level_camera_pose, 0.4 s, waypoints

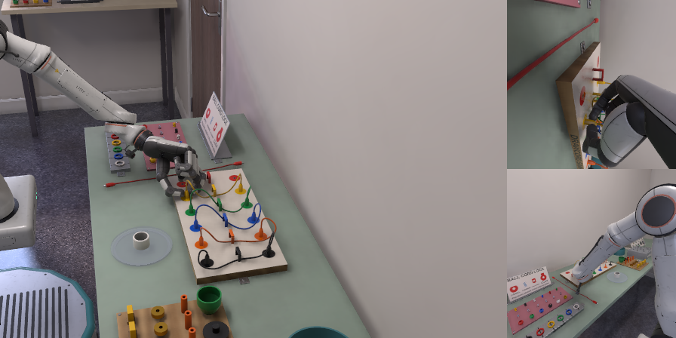R -150 968 1386, 32 58 -75, 94 -7 34, 0, tips 22 51 154, 26 81 157, 9 64 89, -14 61 79, -31 59 72. Base. Camera 1002, 2 53 85, 100 -4 0
R462742597532558425594493534000t500500500i500500500m500500500r500500500l500500500 B500500500

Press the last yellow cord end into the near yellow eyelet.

R462742596532558425594493535013t502491500i499510499m500499508r500496507l501497506
